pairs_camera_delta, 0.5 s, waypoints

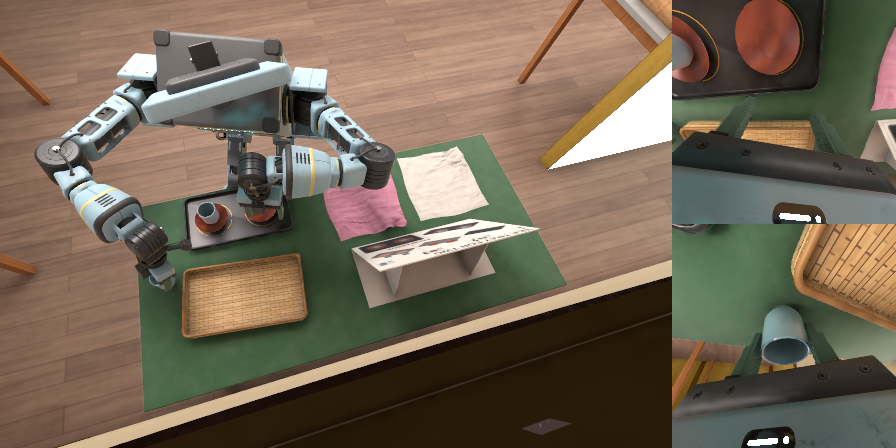R -512 161 952, -25 58 78, 72 65 -26, 57. L -207 -30 958, -4 45 89, 100 8 1, 78. Base. Camera 999, 4 -40 -91

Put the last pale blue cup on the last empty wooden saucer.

R: position x=-1 y=-11 z=-19 rotation rx=+0.0 ry=-0.1 rz=+0.0 grip=-23 | L: position x=+0 y=+0 z=+0 | base forward=+0 left=+0 turn_left=+0.0
